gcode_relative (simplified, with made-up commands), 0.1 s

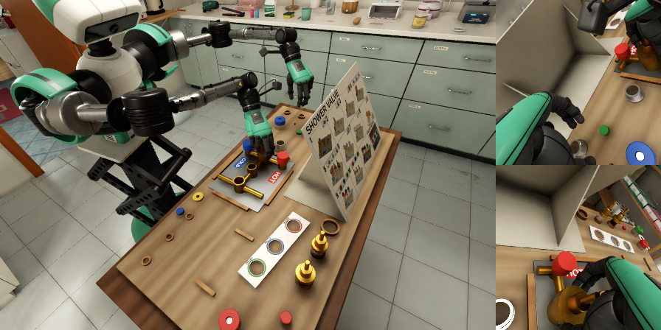R 538 48 78, 1 2 -100, 63 -78 -1, 49, tips 14 14 125, 23 78 126, 6 78 125, -10 43 55, -22 42 51. L 595 272 145, 0 0 -100, -70 71 0, 47, tips 15 -15 124, 23 -77 125, 6 -78 125, -10 -40 66, -21 -39 59. Base. Camera 738 -545 604, -30 66 -69, 94 34 -8

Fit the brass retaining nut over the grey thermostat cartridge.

T1 G91 G1 X-1.2 Y-0.5 Z-0.7 A0.0 B0.5 C-7.8 S33.6
